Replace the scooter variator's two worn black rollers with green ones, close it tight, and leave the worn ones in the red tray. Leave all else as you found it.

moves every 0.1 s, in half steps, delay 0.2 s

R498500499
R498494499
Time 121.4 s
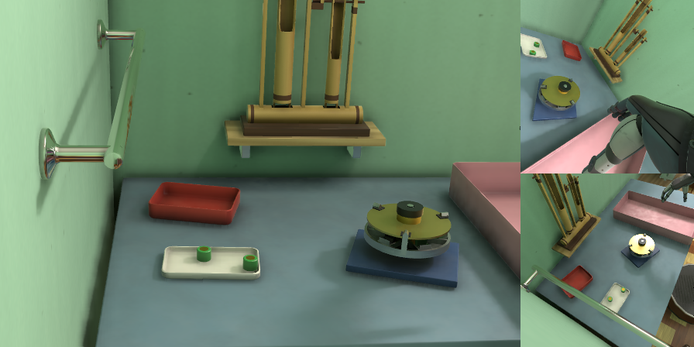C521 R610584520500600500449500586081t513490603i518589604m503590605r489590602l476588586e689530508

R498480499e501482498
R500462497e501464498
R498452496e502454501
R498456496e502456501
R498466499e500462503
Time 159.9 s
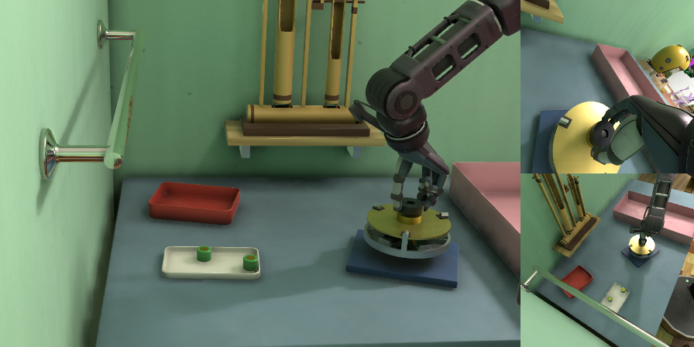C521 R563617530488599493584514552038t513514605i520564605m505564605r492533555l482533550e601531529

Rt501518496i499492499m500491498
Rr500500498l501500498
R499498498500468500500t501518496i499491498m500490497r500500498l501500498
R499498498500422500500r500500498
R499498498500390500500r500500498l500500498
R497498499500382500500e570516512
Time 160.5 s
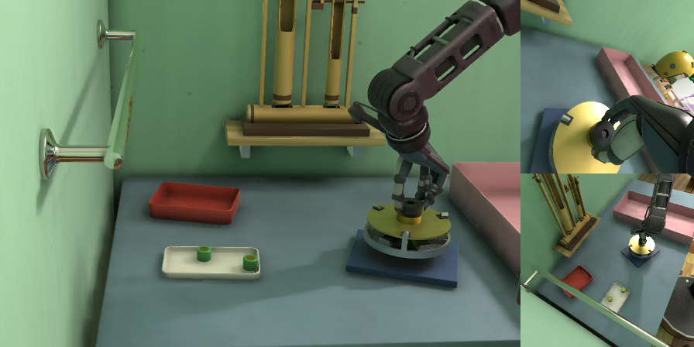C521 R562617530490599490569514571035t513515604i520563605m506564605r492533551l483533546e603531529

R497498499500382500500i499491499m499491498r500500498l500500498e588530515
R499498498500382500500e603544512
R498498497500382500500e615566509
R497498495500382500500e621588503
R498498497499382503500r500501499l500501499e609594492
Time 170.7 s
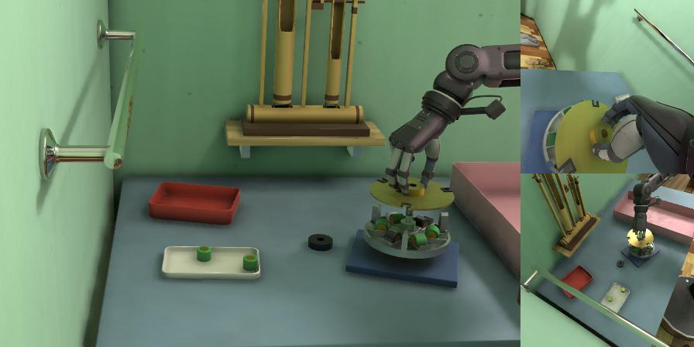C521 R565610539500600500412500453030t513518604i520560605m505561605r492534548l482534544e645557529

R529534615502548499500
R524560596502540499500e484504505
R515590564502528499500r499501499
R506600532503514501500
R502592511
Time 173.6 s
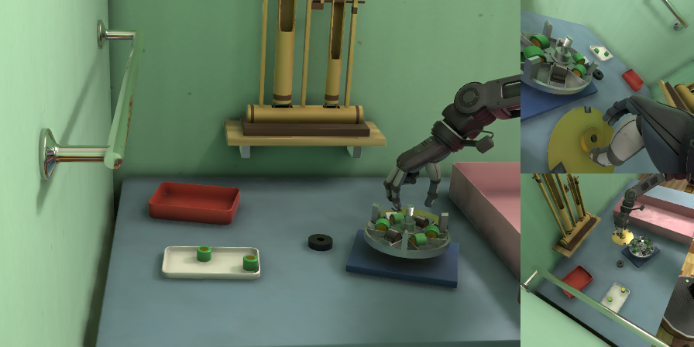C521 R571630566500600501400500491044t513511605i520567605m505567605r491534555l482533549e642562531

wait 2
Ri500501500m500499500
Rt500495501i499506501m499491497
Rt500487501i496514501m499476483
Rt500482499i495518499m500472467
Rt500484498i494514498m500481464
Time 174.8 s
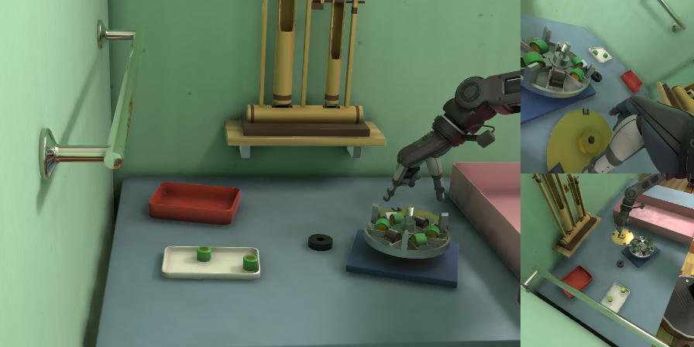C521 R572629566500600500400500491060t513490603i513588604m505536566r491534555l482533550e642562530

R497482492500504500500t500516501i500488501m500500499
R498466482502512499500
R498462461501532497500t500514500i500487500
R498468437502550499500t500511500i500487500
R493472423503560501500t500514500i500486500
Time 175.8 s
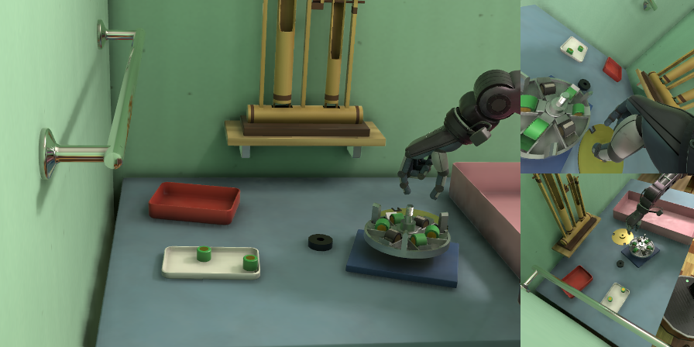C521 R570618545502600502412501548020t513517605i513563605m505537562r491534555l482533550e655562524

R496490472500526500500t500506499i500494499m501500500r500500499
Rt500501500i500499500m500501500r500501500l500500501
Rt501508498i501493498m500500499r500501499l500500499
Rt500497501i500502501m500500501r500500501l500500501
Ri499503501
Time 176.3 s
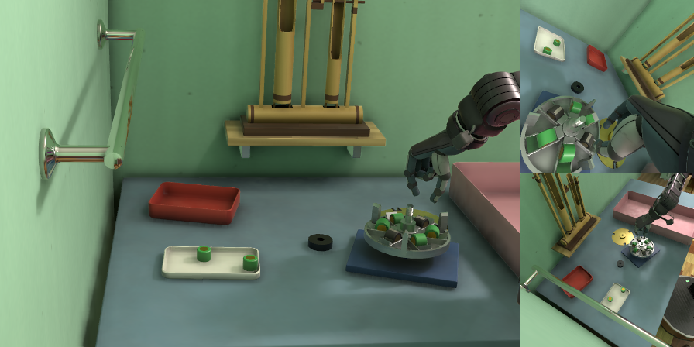C521 R570615537503600503429500570011t513523604i513556605m505537562r492534555l482533550e652561525

Rl500500501
hold
hold
R498510497
R498522497
R498534497
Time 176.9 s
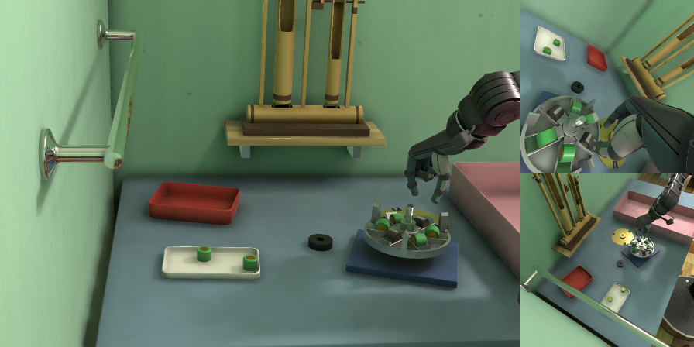C521 R569616537503600503428500570014t513520605i512558605m506537563r492534556l482533550e652561526

R499538498
R499534498
R499526498
R499518498
R499516498
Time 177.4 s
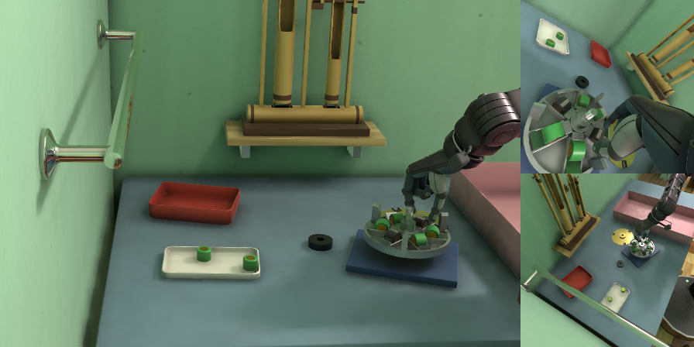C521 R569624537503600503428500570015t513520605i512558605m506537563r492534556l482533550e650562527

hold
hold
hold
Rt500507500i501495500
R499500498
Rt499507500i500495500
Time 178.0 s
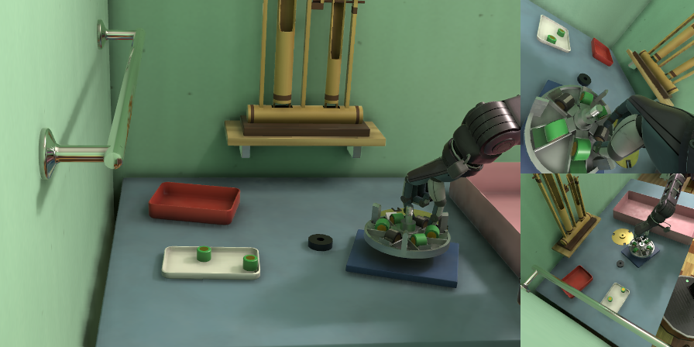C521 R569626537503600503428500570013t513522605i513557605m506537563r492534556l482533550e650563527

Rt500506500i500495500
Rt500504499i500496499m500500499
Rt501509497i501491497m500500498r500500498l500500498
Rt502515494i503486494m500500497
Rt502516494i503486495r500500497l501500498
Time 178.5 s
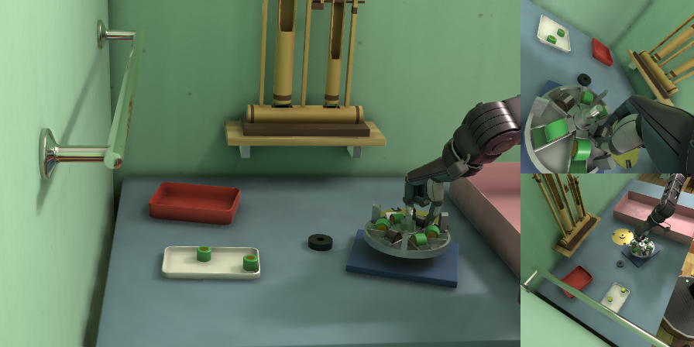C521 R569626537503600503428500570006t512527605i513553605m506537562r492534555l482533550e650563527

R499494498i502485495m500500497l501501498
R499486498r500500498
R499478498m500500497r500500498l500500498
R499470498r500500498l500500498
R486464504499502503500
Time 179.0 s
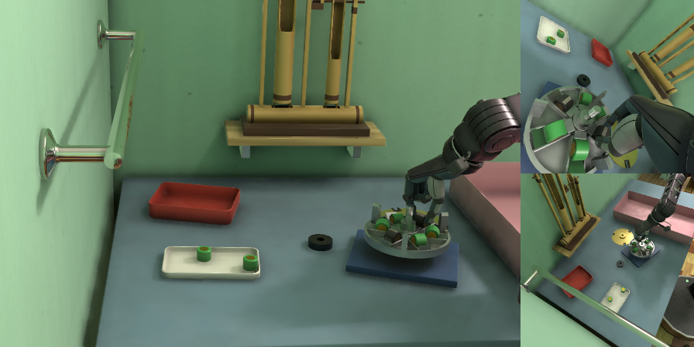C521 R569624537503600503428500570005t513528604i513553605m506537558r492534552l482534547e650562527

R464458514497508507500m500500497r500500498l500500498
R431468530495518510500
R401490542493526514500r500501498l500501498
R381508551493530519500m500501498e382480538
R376514551494530520500
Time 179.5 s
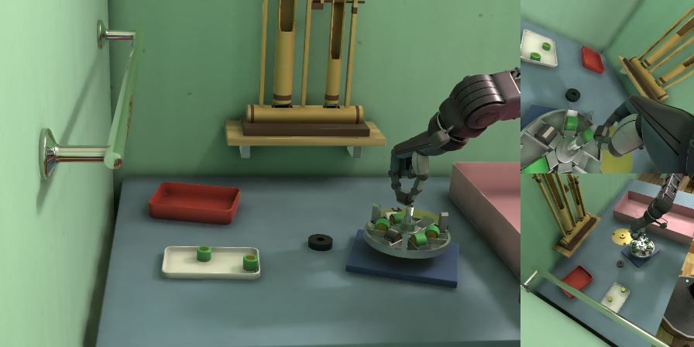C521 R557616542496600499437498577005t513528604i513553605m506537554r492534549l482534544e640559531

R377514553497530521500
R376514551497530521500r500501499
R376514551498532523500e382518502
R378514550500532522500e383520492
R378514550501530523500e380526484
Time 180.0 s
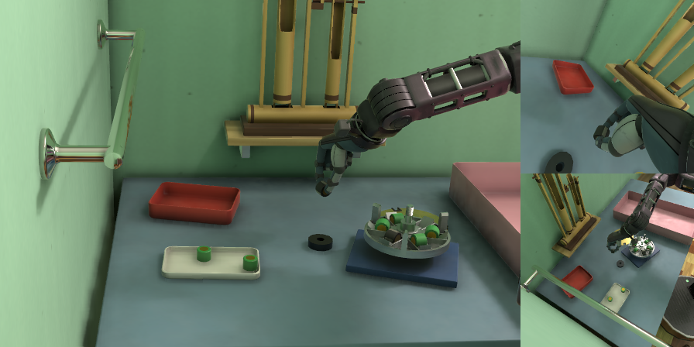C521 R524620556478598498460493592005t513528604i513553605m506538553r492535548l482535543e609559536

R378514550502530522500
R386516548504528521500
R395522544505526518500
R410530537504522517500
R440546525503516512500
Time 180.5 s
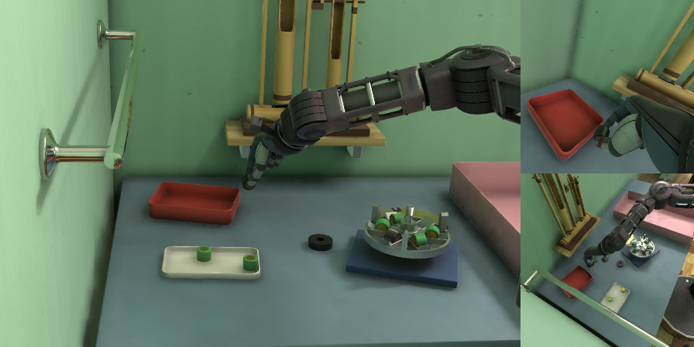C521 R494625569462592506486488598005t513528604i513553605m506538553r492535547l482535543e578569527

R472558511
R493548504504504502500
R498530501
R500512500
R501504497
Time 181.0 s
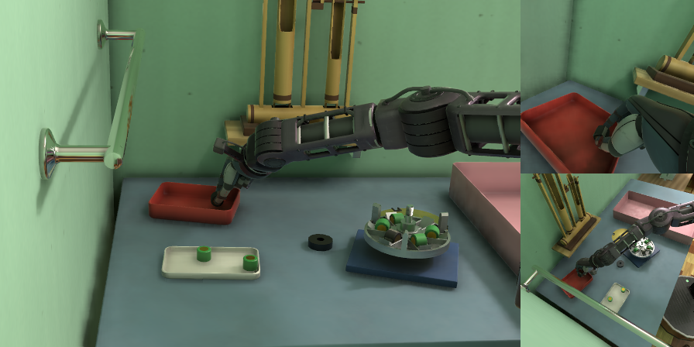C521 R485636573457590510494486599005t513528604i513553605m506538553r492535547l482535543e564580516

hold
hold
Rt501514496
Rt500507498i501493498
Rt500499500i500501500
Rt500498500i500503500
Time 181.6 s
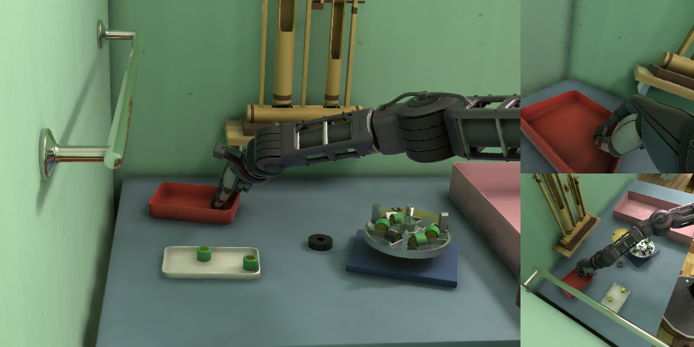C521 R485636573457590510494486599005t513528604i513553605m506538553r492535547l482535543e564581516

Rt500496500i500504500
Rt500489500i500509500m500499503r500500501l500500501
Rt500491500i500507500m500500505r500498503l501498503
Ri500504500m500500505r500499505l500498505
Rm499500505r500499503l500499503
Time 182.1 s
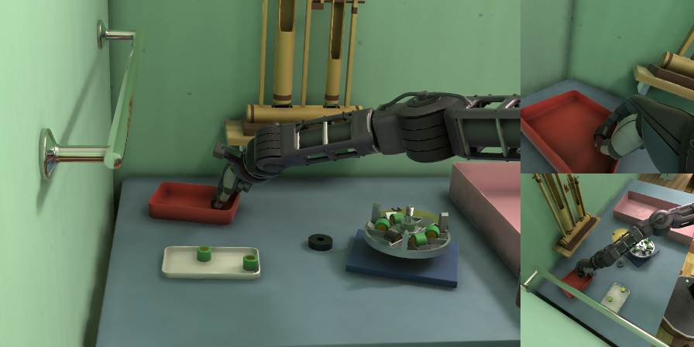C521 R485636573457590510494486599017t513520605i513561605m506537554r492535548l482535544e564581516

Rm499499504r500500502
Rm500499504r500500502l500500501
R501488497m500500502
R501470497r500500502l500500501
R499454484498488501500r500500502l501500501e528460532
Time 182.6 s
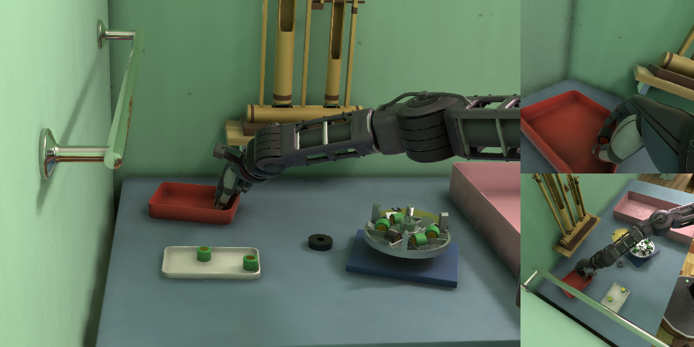C521 R485636573457590510494486599021t512516605i513563605m505536561r492534553l482533548e564580516

R499448458495472503500l501500501e550452548
R499464425492450505500m500500501l500500501e570458553
R498488397488432508500l500500501e567478545
R496510386487424506500e549488528
R494516387486426504500e526492514
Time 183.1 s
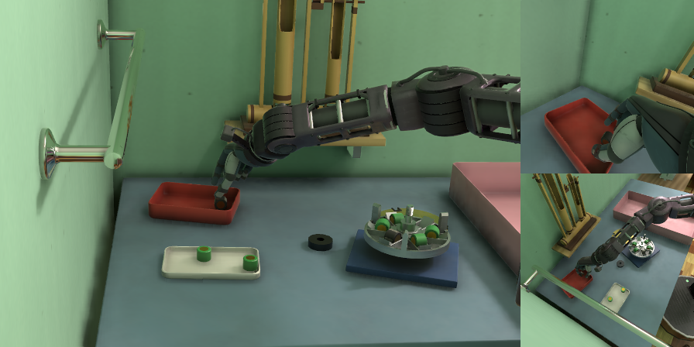C521 R485627562454589496471489595021t512516605i513563605m505537562r492534555l482533549e576571526

R494514395485430503500e508494505
R494512406487438501500e502516499
R491510413489442502500
R493508426491452501500
R496504446491464501500
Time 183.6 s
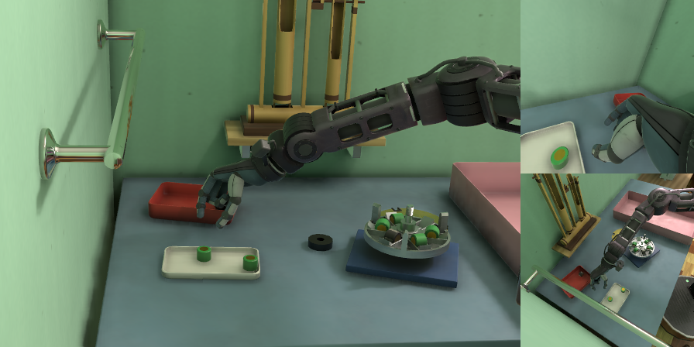C521 R484631535466585460422498563021t512516605i513563605m505537563r492534555l482533550e580574527

R498502468496480500500
hold
R501498497500498500500
hold
hold
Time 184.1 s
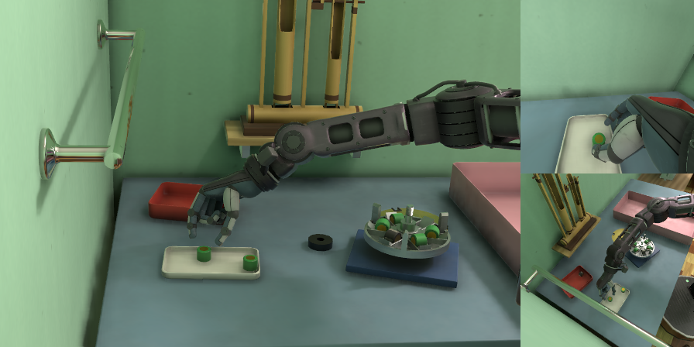C521 R483632526475583450410500544021t512516605i513563605m505537563r492534555l482533550e579579526

R501500497
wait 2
R500510496
R499522491502500499500
R498528489
R498526489
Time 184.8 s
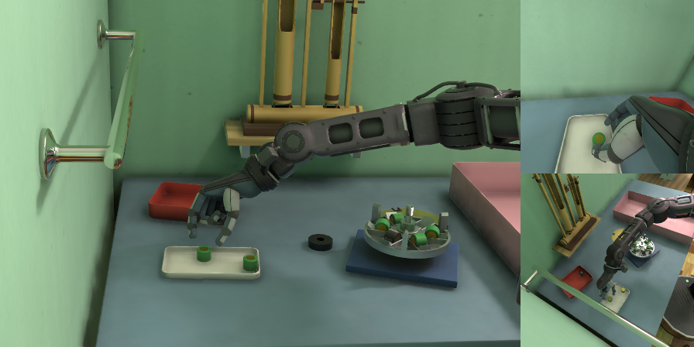C521 R483633525475583450410500544021t512516605i513563605m505537563r492534555l482533550e578581525

R498514494
hold
hold
R501500497
hold
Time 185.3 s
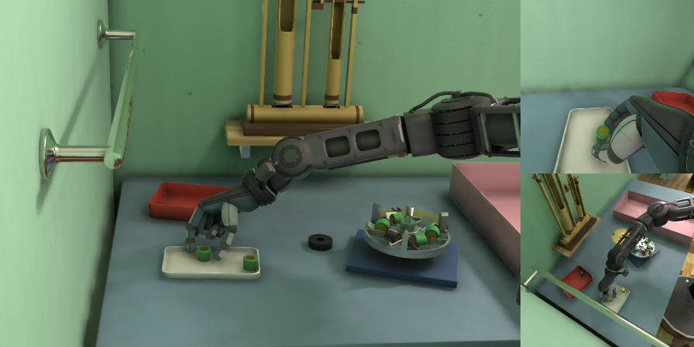C521 R483638524476583450410500544021t512516605i513563605m505537563r492534555l482533550e577583524

Rt500505500i500495500
hold
Rt500505500i500495500
Rt500505500i500495500
Rt500504500i500495500
Rt500504500i500494500
Rt500503499i500496499
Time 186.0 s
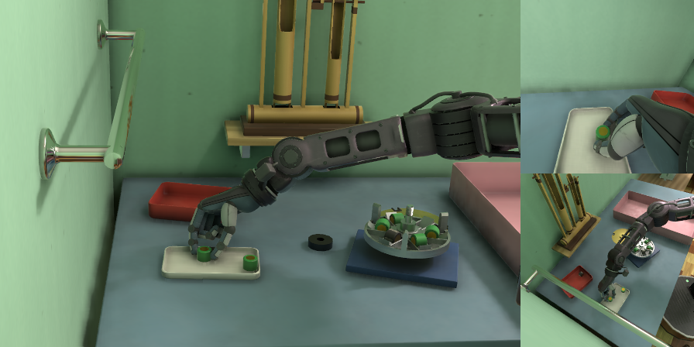C521 R483638524476583450410500544011t513523605i513556606m505537563r492534555l482533550e577583524

Rt501509497i502491497m500500498r500500498l500500499
Rt501515495i502486495m500500497l501500498
Rr500500497
R501494497t501515496i502486496m500500497l501500498
R501486497504500500500r500500498l500500498
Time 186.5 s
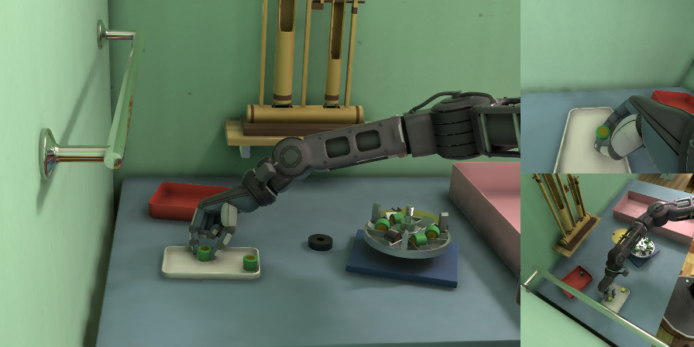C521 R483638524476583450410500544009t513524604i513554605m505537560r492534553l483533548e577583524

R498480494517494494500m500500497r500500498l500500498
R495480489535484484500i502485495r500500498l500500498e476442499
R495484484552478478500
R495488484566474477500m500500498r500500498l500500498
R496490483573472477500
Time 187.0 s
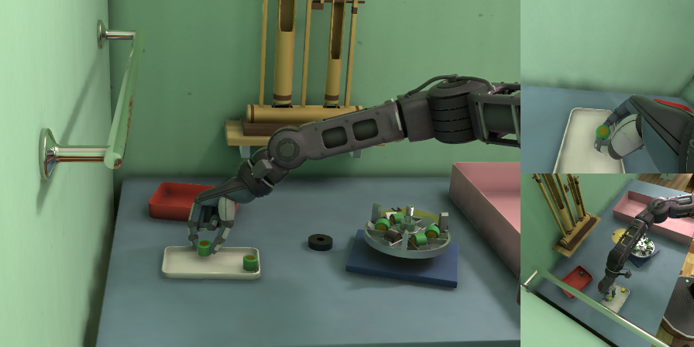C521 R482635523487594468407500536009t513524604i513554605m505537557r492534550l482533545e573573524

R498494482575472480500
R500496481577472483500m500500498r499501499l500501499
R501500483576472489500
R501502483576472492500e476512482
R499506484572472497500
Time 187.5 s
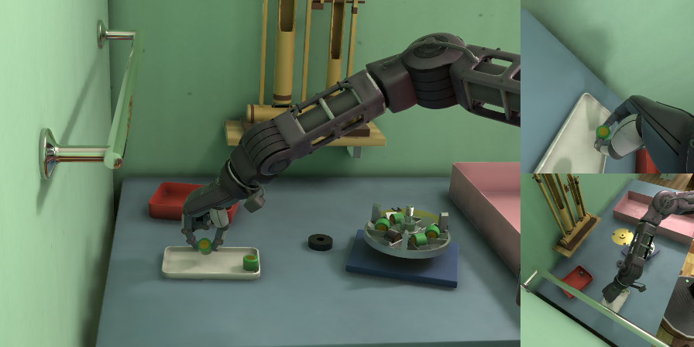C521 R483634522503592538400500509009t513524604i513554605m505537554r491534548l482534543e562560517

R500510486561476499500m500501499r500501499l500501499
R501512490543484501500e504560500
R502514492527492501500e509562503
R503514501e508538502
R500510500504498500500
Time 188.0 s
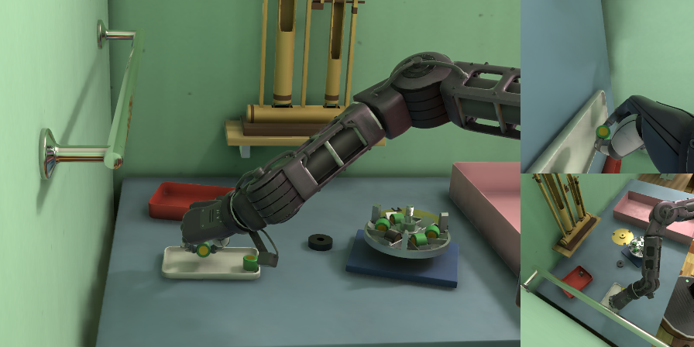C521 R482636520496570571400500494009t513524604i513554605m505538553r491535547l482535543e561571515

hold
hold
hold
R501498497t501511497i501489497r500501500
Rt500504499i500496499r500501500
Rt500499500i500501500r500499500
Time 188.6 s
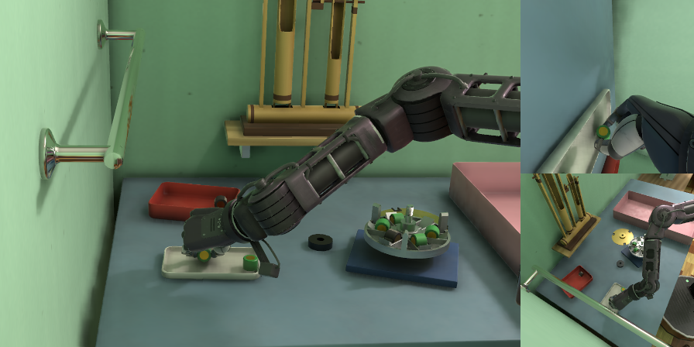C521 R482637521495569572400500493009t513524604i513554605m505538553r492536547l482535543e561572515

Rt500497500i500503500r500499500
Rt500495500i500505500
Rt500494500i500505500m500499504r500500503l501498502
Rt500496500m500500505r500499503l500498505
Rm500500505r500499506l500499504
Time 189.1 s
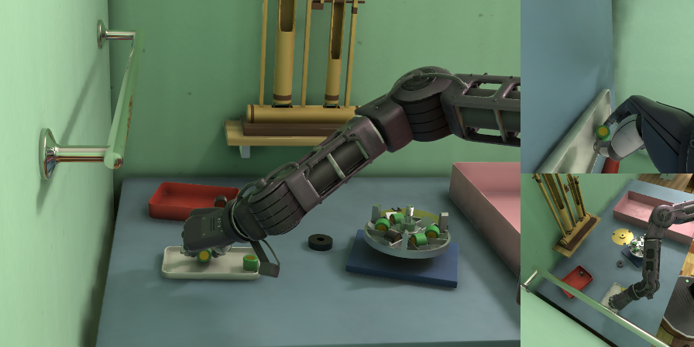C521 R482637521495569572400500493017t512519604i512560606m505537553r492535548l482534543e561572515

R501498497m500500505l500500502
R500486493498502501500m500499504r500500504l500500501
R500474488496508500500m500499504l500500501
R499474491486530500500m500500502
R496480498475552502500r500500501l501500501
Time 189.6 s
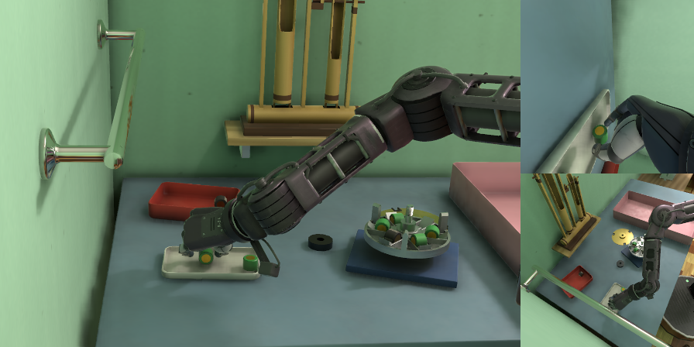C521 R482636520496570572400500494020t512517604i513562606m505537561r492534554l482533547e561571515

R495486503468564506500l501500501
R496490505466570510500l500500501e473506470
R497492507467572514500l500500502e476506470
R500492507469572518500e472492471
R501494509472572523500e473476472
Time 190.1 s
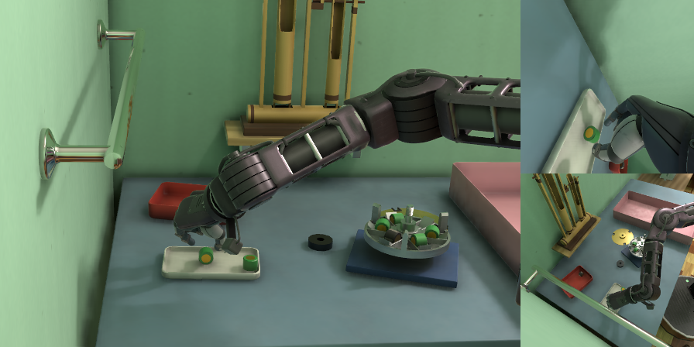C521 R482632520522585547410500543020t512517604i513562606m505537562r492534556l482533549e555572509

R501492509475572528500e475468476
R503492508479572530500e486476483
R504494507482570531500e486484485
R504496507486566530500e491490489
R503496505492558529500e495490492
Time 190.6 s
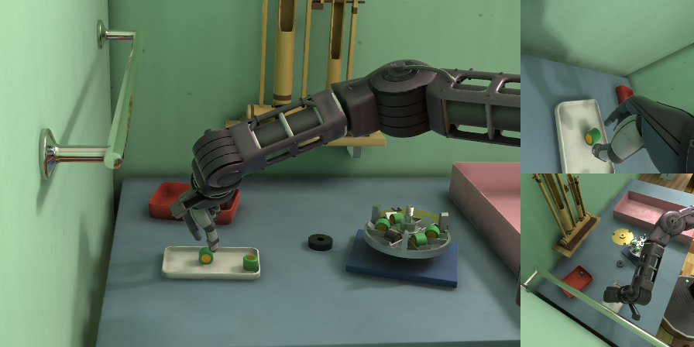C521 R482631521519598510453500589020t512517604i513562606m505537562r492534556l482533550e550566503

R501496502495544522500
R503496501498530516500
R502500499500516507500
hold
hold
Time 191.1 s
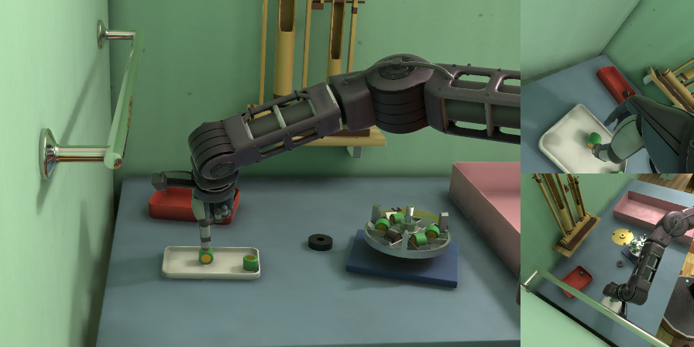C521 R482631522501600500493500600020t512517604i513562606m505537562r492534556l482533550e549566502

hold
R502498499
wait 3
R505508492500498500500
R510518489499496503500
R509526492e500504504
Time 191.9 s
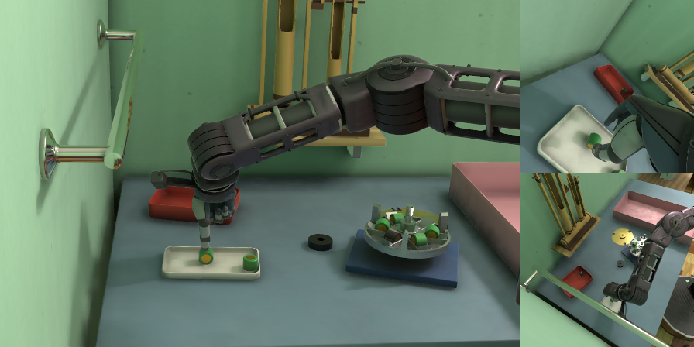C521 R483631522501600500493500600020t512517604i513562606m505537562r492534556l482533550e549566502

R504524495500498500500e497506495
R501514497e497510495
Re499504498
hold
R501498497
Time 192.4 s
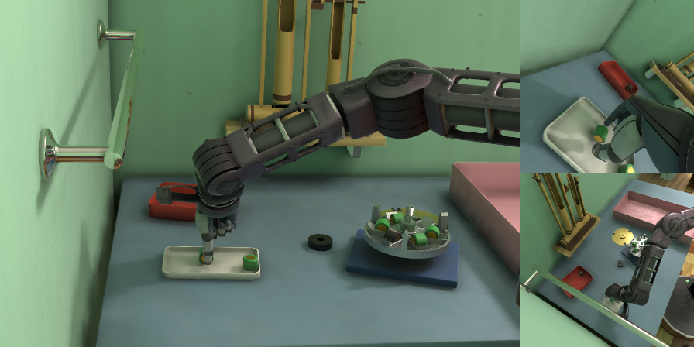C521 R484636521500600500491500600020t512517604i513562606m505537562r492534556l482533550e549567503

hold
Rt500505500i500494500
hold
Rt500505500i500494500
Rt500504500i500494500
Rt500504500i500494500
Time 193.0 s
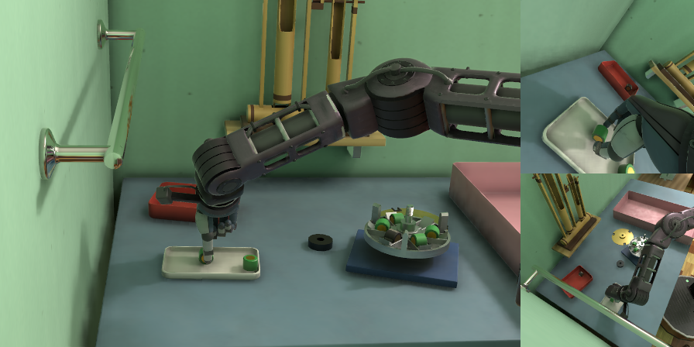C521 R484636521500600500491500600012t513522604i513556606m506537562r492534556l482533550e549567503

Rt500504500i501493500
Rt500502500i500498499
Rt500505499i501493498r500500499
Rt501511497i502488496m500500497r500500497l500500498
Rt502515495i503484494l501500498
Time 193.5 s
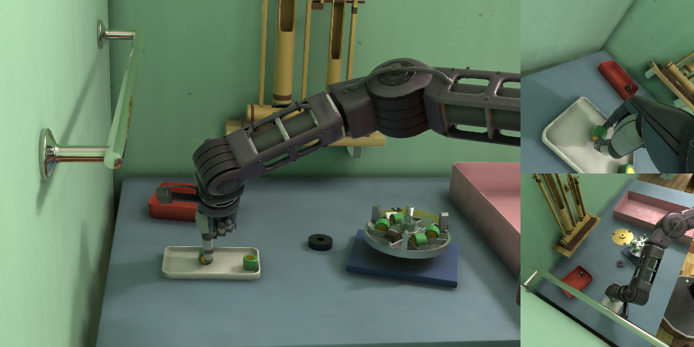C521 R484636521500600500491500600007t512524605i513551606m505537562r492534555l482533550e549567503

R501492497
R501476497t502516495i503484494m500500497r500500498l501500498
R513456501500496500500r500500498
R537438505500490500500m500500497r500500498l500500498
R570440512501484497500e556416561
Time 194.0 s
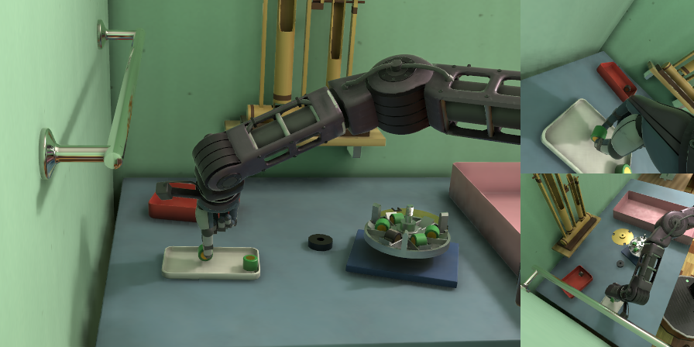C521 R484632521500600500490500600006t513525604i515550606m506537558r492534552l483533547e551564505

R602454518501476494500m500500498r500500498l500500498e576404565
R623470521502472492500e592412565
R630478521501470490500t503516495m500500498r500500498l500500498e604432561
R631478522501470490500e615454559
R630478521502470492500e627472556
